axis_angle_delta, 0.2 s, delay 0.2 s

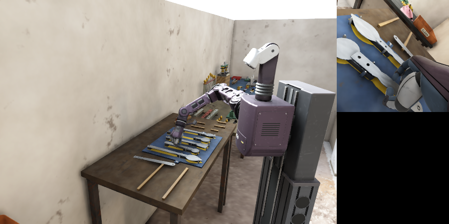R 354 -340 845, 1 -1 -100, 47 88 0, 9, tips 14 24 91, 15 53 92, 6 37 56, -9 35 50, -18 34 45. Base. Camera 452 850 1462, -3 -95 -32, -100 3 1

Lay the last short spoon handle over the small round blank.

position: 0.0 0.0 -0.2; gripper: 0.0; thumb: 0.0 0.2 -0.1; index: 0.1 -0.5 -0.2; middle: 0.0 0.0 0.0; ring: 0.0 -0.1 0.1; little: 0.0 0.0 0.0
